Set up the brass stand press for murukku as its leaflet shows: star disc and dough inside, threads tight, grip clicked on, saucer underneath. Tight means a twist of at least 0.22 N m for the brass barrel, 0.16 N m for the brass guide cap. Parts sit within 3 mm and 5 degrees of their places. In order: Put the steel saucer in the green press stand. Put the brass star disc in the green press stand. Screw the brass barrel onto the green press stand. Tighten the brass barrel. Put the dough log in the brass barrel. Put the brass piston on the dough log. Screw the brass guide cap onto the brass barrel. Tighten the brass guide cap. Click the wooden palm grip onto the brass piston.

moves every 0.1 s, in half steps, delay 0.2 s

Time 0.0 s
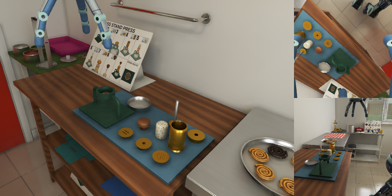C530 R464532375501600500412501548142t500418647i571541647m429541647e394453327

hold
B500498500
B501492500
B503485500
B504478500
B505472500
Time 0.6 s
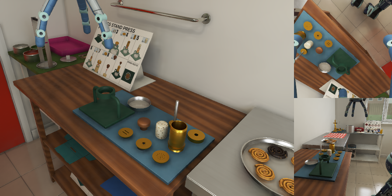C530 R466531374501600500412501548142t500418647i571541647m429541647e397453325

B506468500
B506468500
B505469500
B505472500
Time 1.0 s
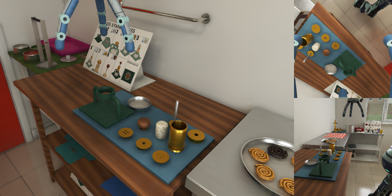C530 R478532370501600500412501548142t500418647i571541647m429541647e406453322

B504477499
B503483499
B502490500
hold
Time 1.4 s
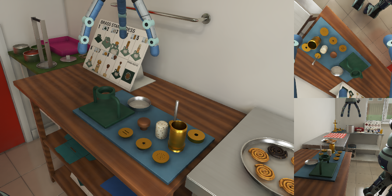C530 R489532366501600500412501548142t500418647i571541647m429541647e418453318

hold
R499514516502504501500t500503500i497498500m503498500 B500500500
R506530532503510502500t500512500i490494500m510494500
R513546551505516503500i490494500m510494500
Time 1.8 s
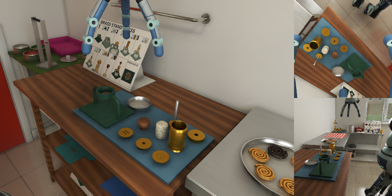C530 R490532366501600500412501548142t500418647i571541647m429541647e420453318

R514556565506518501500t500510499i491495499m509495499
R509562572508520503500t500507499i491495499m509495499
R512566576510522504500t500506500i490495500m510495500
R514566572510522504500t500506500i489494500m511494500
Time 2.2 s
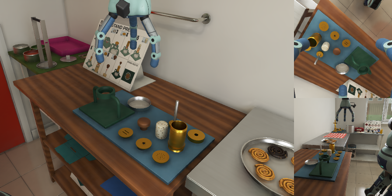C530 R493543379499600504419497558120t500431646i559534647m441534647e428454323

R513566574508522505500t500506500i489494500m511494500
R513566574507522504500t500507500i490494500m510494500
R512566576507522504500t500508500i490494500m510494500
R513568577508522505500t500508500i490494500m510494500
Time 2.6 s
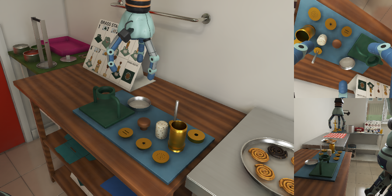C530 R495557395496599509430490571096t500439646i546527646m454527646e439458334

R514566575508522505500t500509500i490494500m510494500
R514568575508522505500t500509500i490494500m510494500
R513566574508522505500t500511500i490494500m510494500
R514566572508522505500t500512500i490494500m510494500
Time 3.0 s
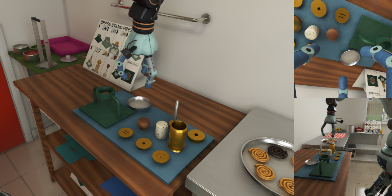C530 R498571412494599515443484581072t500449646i535520647m465520647e449466347

R514570572508522505500t500512500i496497500m504497500
R513574567508520505500t500512500i496498500m504498500
R511580559506516506500i499500500m501500500
R507584545505512503500t500506498i488493496m512493496
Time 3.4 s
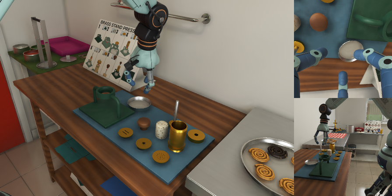C530 R501586428492597521458478588048t500463647i526515647m474515647e458477359

R505582529505510503500t500504500i499499500m501499500
R505568515t500508498i490494496m510494496
R502546504t500517494i483490491m517490491
R500522500t500500501i504502501m496502501
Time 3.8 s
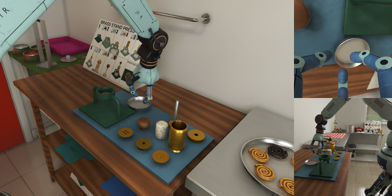C530 R502604437490597524466474590034t500471646i520511645m480511645e464490369

hold
R500502500
hold
hold
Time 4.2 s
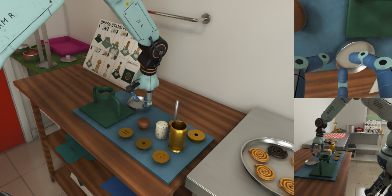C530 R502608438490596525466473590031t500475646i520511645m480511645e466493371

hold
R499508502t500505500i497498501m503498501
R501520503
R501530506t500505500i496498500m504498500
R500532507t500505500i495498500m505497500
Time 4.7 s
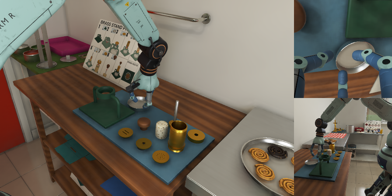C530 R502609438491596525466473590037t500474647i523513646m477513646e466494371

R500530507t500505500i495497500m505497500
R501524506t500505500i495498500m505498500
R501518503t500505500i495497500m505497500
R500510500t500505500i495497500m505497500
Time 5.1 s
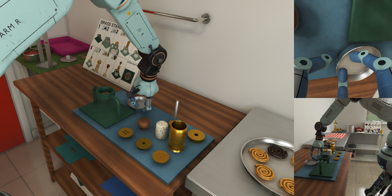C530 R502616439490596525466474590023t500481647i518510647m482510647e468500374

R500504500t500505500i495497500m505497500
Rt500505500i495497500m505497500
Rt500505500i495497499m505497499
Rt500500499i495497500m505497500
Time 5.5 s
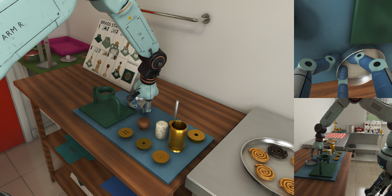C530 R502618439491596525466473590013t500487647i513508647m487507647e468500374

Rt500499499i495496499m505496499
Ri495496500m505496500
Rt500505498i495496497m505496497
Rt500513494i486491490m514491490
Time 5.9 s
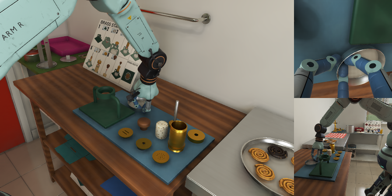C530 R502618439491596525466473590004t500487646i507505647m493505647e468500374

Rt500520489i477487481m523487481
Rt500521488i476486479m524486479
R500496500i476486480m524486480
R500476500
